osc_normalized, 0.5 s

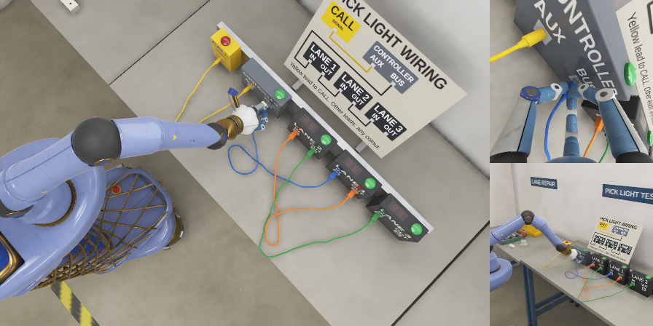R 714 -222 62, 76 -2 -65, 29 -89 36, 6, tips 0 -14 145, 3 2 141, -13 8 146. Base. Camera 427 -451 1143, 11 13 -98, 72 -69 -1

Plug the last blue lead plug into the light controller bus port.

[0.021, 0.000, 0.002, 0.000, 0.000, 0.000, 1.00, 0.000, 0.015, -0.009, -0.016, -0.011, -0.011, 0.026, -0.019, -0.020, 0.000, 0.000, 0.000]
